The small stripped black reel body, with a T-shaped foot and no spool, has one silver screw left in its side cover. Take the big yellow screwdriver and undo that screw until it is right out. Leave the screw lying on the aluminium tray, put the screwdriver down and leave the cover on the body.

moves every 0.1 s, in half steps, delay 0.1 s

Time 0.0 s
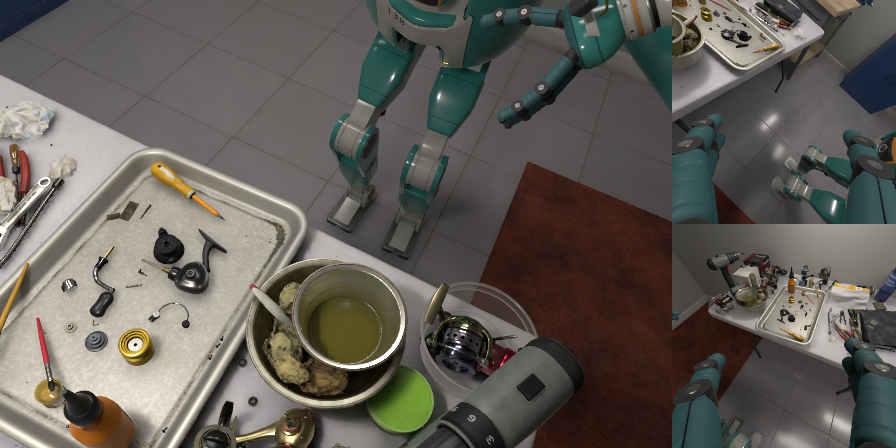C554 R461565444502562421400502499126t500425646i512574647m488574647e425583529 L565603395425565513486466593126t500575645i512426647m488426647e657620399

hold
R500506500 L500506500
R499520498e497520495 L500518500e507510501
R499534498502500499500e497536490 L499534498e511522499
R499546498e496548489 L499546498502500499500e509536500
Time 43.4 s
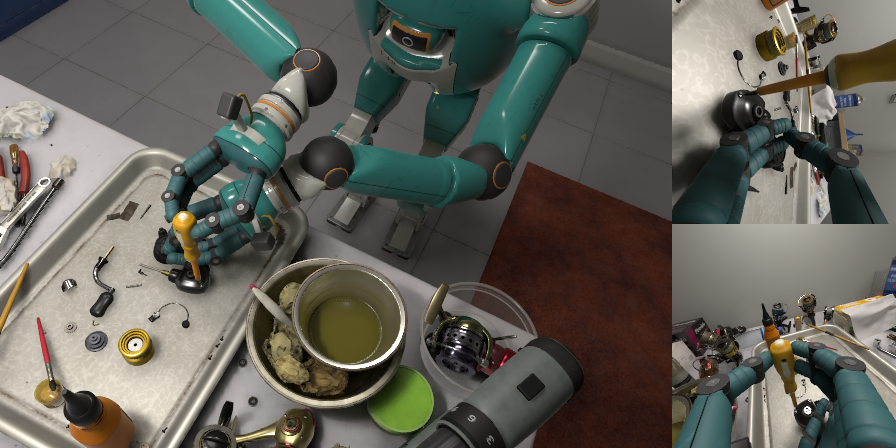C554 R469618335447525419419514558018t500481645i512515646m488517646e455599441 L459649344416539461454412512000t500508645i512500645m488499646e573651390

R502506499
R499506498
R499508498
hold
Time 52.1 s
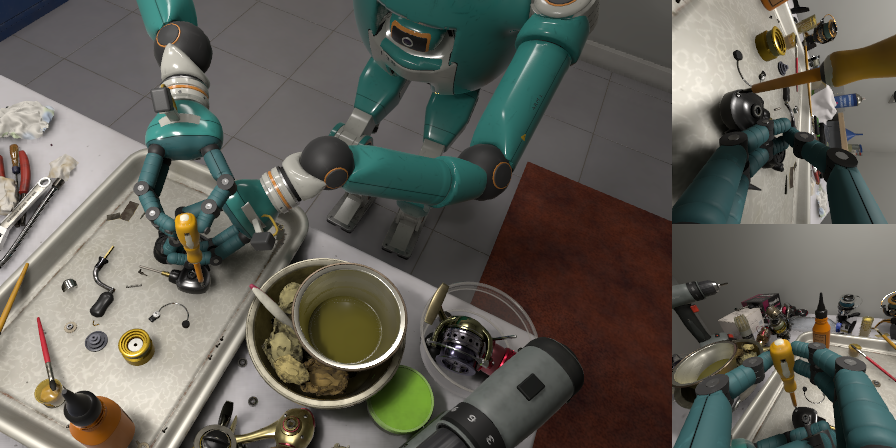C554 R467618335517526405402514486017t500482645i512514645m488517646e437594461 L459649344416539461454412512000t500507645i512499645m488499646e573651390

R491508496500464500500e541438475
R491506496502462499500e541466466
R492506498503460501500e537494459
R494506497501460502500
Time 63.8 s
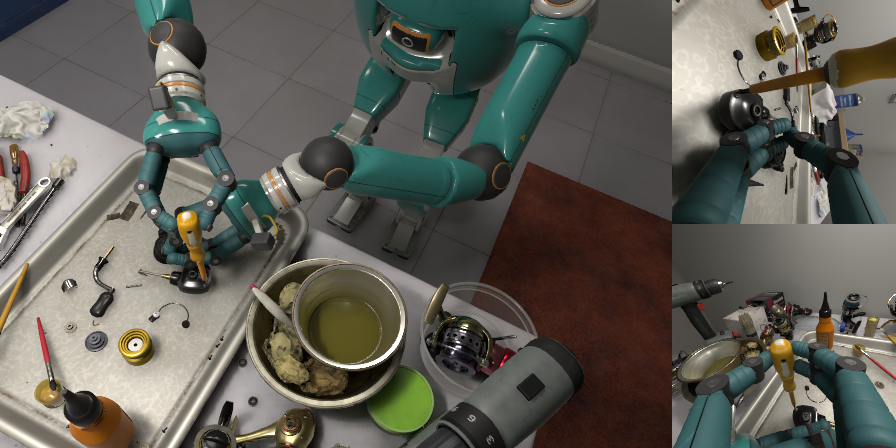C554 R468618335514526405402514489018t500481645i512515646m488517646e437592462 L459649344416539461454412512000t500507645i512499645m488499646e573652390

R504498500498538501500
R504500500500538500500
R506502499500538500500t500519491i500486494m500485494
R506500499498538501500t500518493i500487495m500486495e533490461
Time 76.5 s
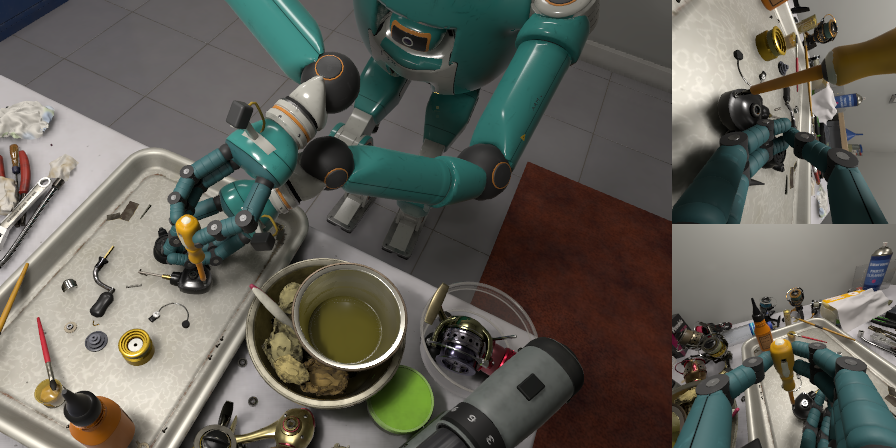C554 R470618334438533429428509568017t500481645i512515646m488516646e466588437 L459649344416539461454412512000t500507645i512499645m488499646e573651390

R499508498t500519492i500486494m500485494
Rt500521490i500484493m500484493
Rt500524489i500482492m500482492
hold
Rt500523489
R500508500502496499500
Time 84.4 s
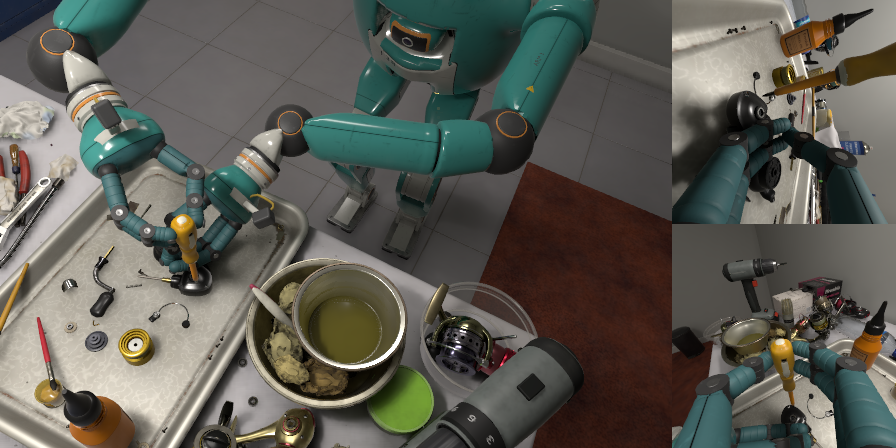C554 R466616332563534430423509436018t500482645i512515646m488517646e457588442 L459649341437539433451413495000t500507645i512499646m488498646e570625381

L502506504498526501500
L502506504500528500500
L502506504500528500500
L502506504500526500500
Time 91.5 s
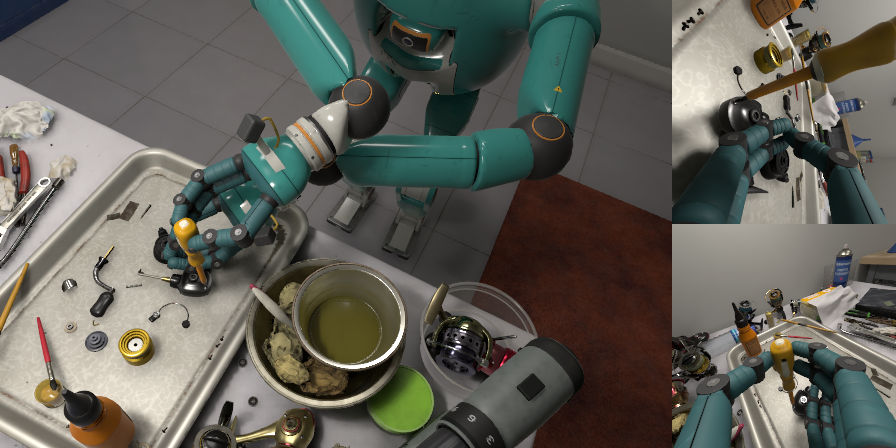C554 R470618332426535443443509581017t500482645i512515646m488516646e479588431 L459649342420537454450415518000t500507645i512499645m488499646e580621376

R494506501502460499500
R495506503502460499500e435482540
R495506503502460499500
R494506501502460499500
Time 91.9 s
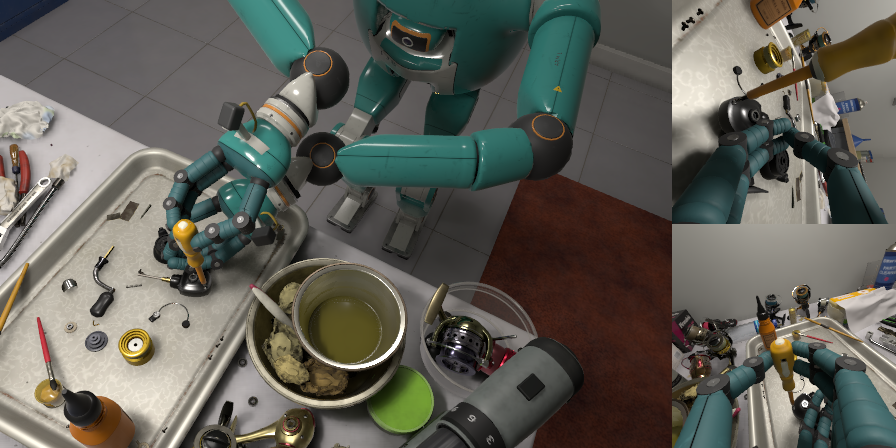C554 R469618332445535424422510561017t500482645i512515646m488516646e464584439 L459649342420537454450415518000t500507645i512499645m488499646e580621376

R493508499502460499500 Li500498501
R493508499502460499500
R494506501500460500500
R494506501500460500500
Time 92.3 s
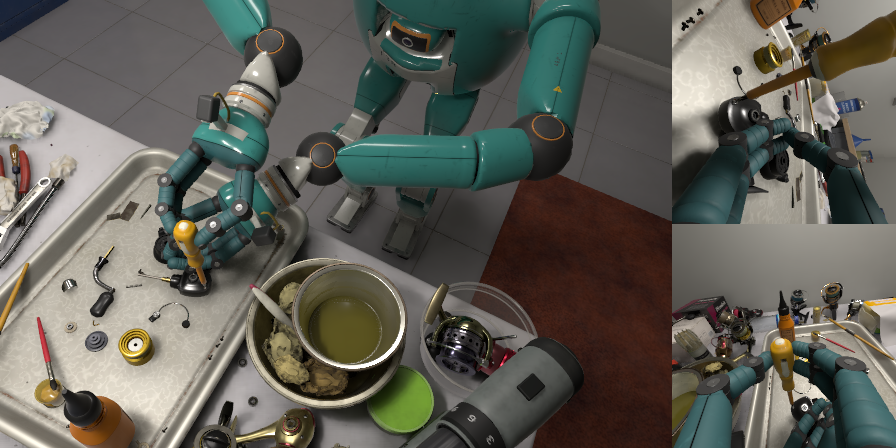C554 R469618332469535412407510536017t500482645i512515646m488516646e452583448 L459649342420537454450415518000t500507645i512499645m488499646e580621376

R495508498502460499500e470498533
R492508498502460499500e477494529
R493508499502460499500e487484523
R496510500503460501500
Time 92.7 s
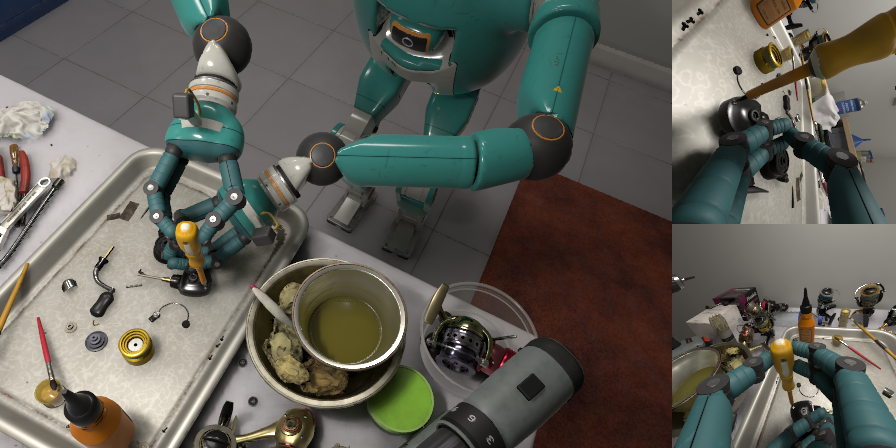C554 R469618332497535407401510507017t500482645i512515646m488516646e445583455 L459649342420537454450415518000t500507645i512499645m488499646e580621376

R496510497501460502500
R494508497500460500500e541452484
R492506498500460500500
R493506499502460499500
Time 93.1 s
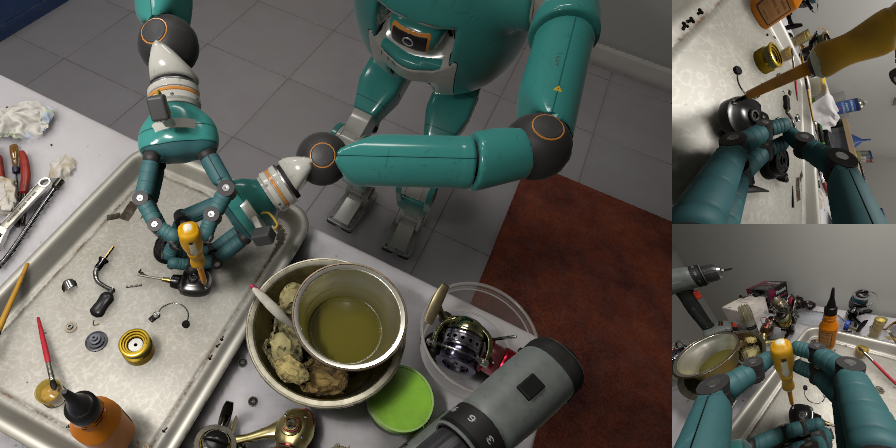C554 R469618332524535409403510478017t500482645i512515646m488516646e449574455 L459649342420537454450415518000t500507645i512499645m488499646e580621376

R495506498502460499500e515528469
R496506497501460502500
R496506497501462502500
R500506496501464502500
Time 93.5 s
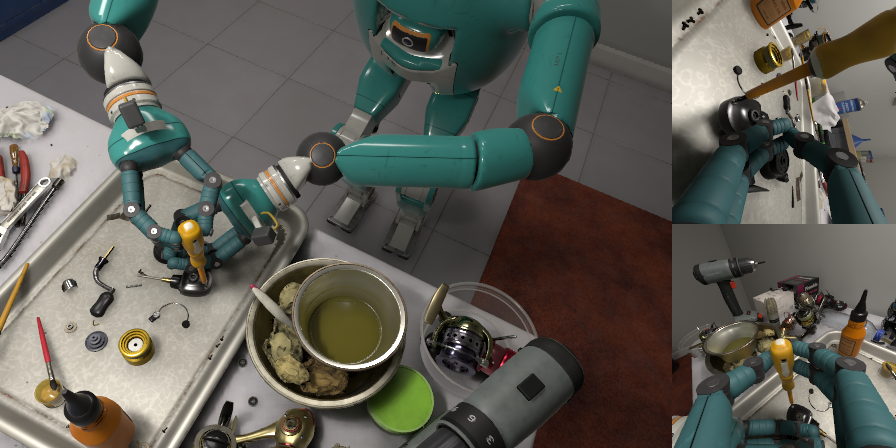C554 R468618332550535421414510450017t500482645i512515646m488516646e454578449 L459649342420537453450415518000t500507645i512499645m488499646e580621376

R499506498500476500500 Li500499500
hold
hold
hold
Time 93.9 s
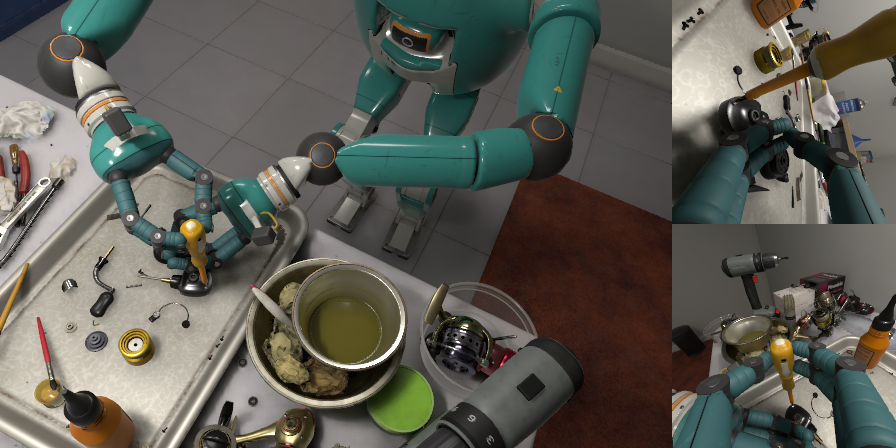C554 R469618332563535430424510436017t500482645i512515646m488516646e457588442 L459649342420537453450415518000t500507645i512499645m488499646e580621376

hold
R500500500
R503494501501502502500
R502492499501516502500t500521490i500483493m500485494
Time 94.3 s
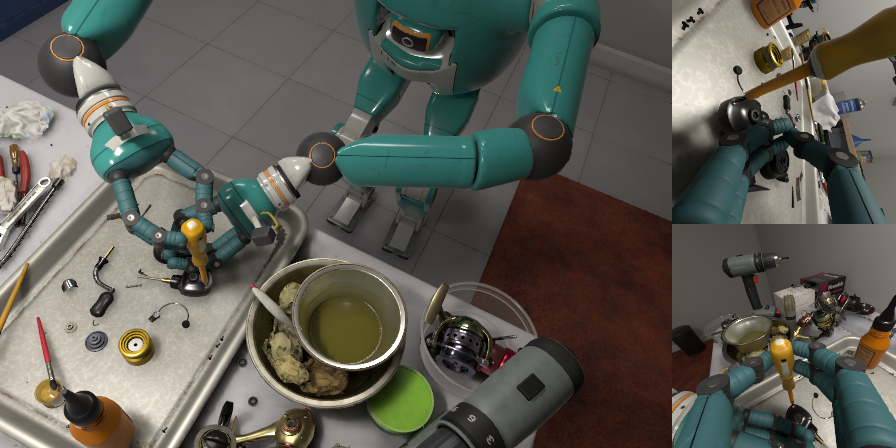C554 R469618332562535430423510436017t500482645i512515646m488516646e457587442 L459649342420537453450415518000t500507645i512499645m488499646e580621376

R502494499500530500500t500516493i500487495m500488496
R502498504500536500500t500518492i500486494m500487495 Li500498501
R502500504500536500500t500516494i500487495m500488496
R501500502500538500500t500518492i500486494m500487495
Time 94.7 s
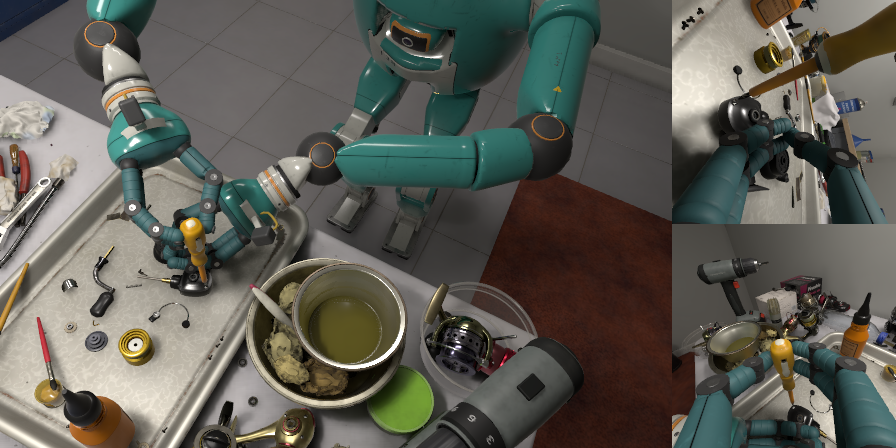C554 R469617332546535418411510455017t500482645i512515646m488516646e454577449 L459649342420537453450415518000t500507645i512499645m488499646e580621376

R500500500500538500500t500517493i500487494m500488495
R503500501501538502500
R503504501501538502500i500487495
R502504499502536499500e474532507
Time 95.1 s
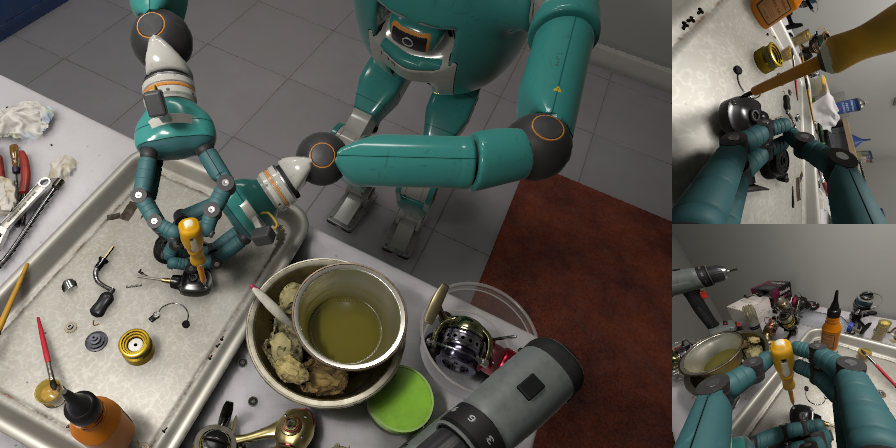C554 R469617332520535409402509482017t500482645i512515646m488517646e450573456 L459649342420537454450415518000t500507645i512499645m488499646e580621376

R499502498500536500500
R504498498498538501500e503518485
R501500502500538500500
R504498500500538500500t500518492i500486494m500487495
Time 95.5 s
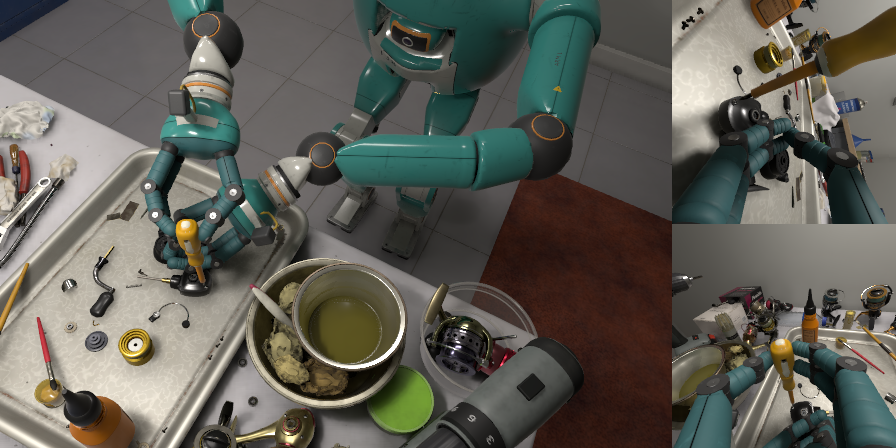C554 R469617332494535407401510510017t500482645i512515646m488517646e447579455 L459649342420537454450415518000t500507645i512499645m488499646e580621376

R502502499500538500500t500516493i500487495m500488496
R504502498500538500500t500518492i500486494m500487495
R504502498500538500500t500516494i500487495m500488496
R505500497501538502500t500519492i500485494m500486495
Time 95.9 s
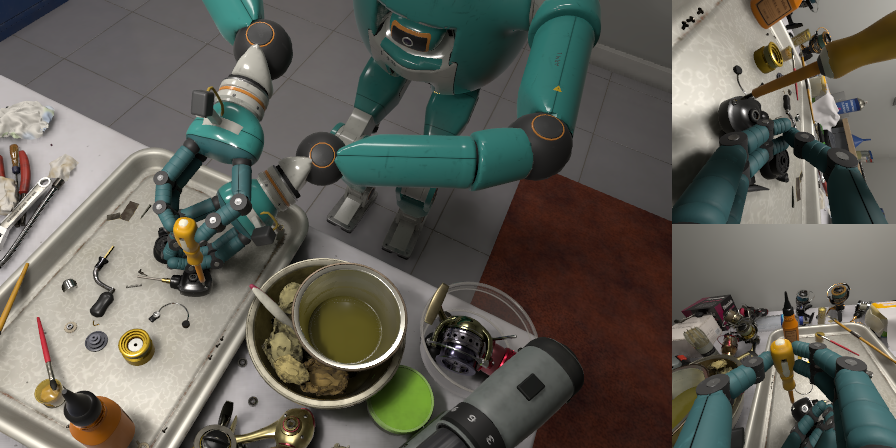C554 R469617333469536412408510537017t500482645i512515646m488517646e453579449 L459649342420538453450415518000t500507645i512499645m488499646e580621376

R504500498501538502500t500517492i500486494m500487495
R504500498500538500500t500517493
R505502497500538500500t500516494i500487495e562504464
R505502497500538500500
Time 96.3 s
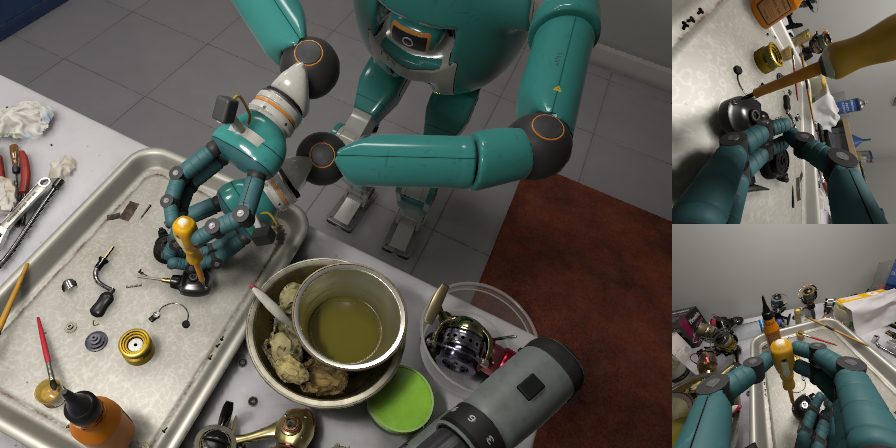C554 R469617333445536425422510562017t500482645i512515646m488517646e464579441 L459649342420538453450415518000t500507645i512499645m488499646e580621376

R504500495499538503500t500517493i500486495
R504500495501538502500t500516493i500487495
R505500497500536500500m500488496
R504502498500528500500
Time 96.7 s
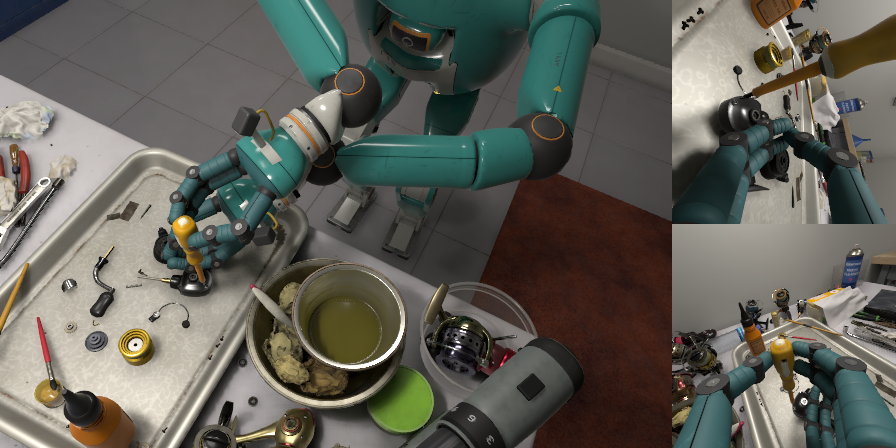C554 R470617332426536444443509581017t500482645i512515646m488517646e479583432 L459649342420538453450415518000t500507645i512499645m488499646e580621376

R502506499500518500500
hold
R500500500498502501500
hold
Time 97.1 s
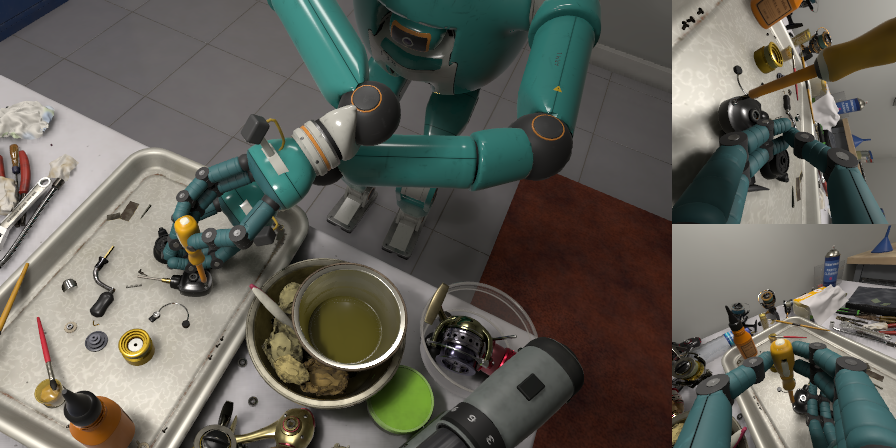C554 R470618333420536452453510587017t500482645i512515646m488517646e489588429 L459649342420538454450415518000t500507645i512499645m488499646e580621376

hold
R501502497502500499500
hold
R500504500502500499500
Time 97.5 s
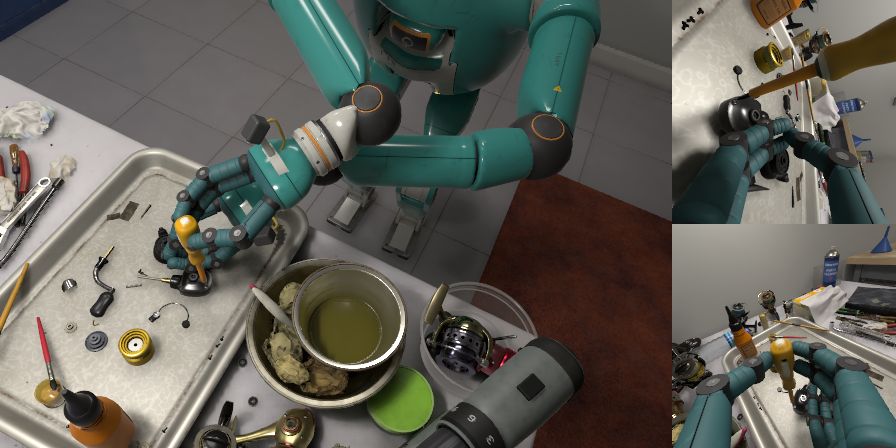C554 R471618332420536453453510588017t500482645i512515646m488517646e489588429 L459649342420537454450415518000t500507645i512499645m488499646e580621376

hold
R497504499
R499506498
R500506500
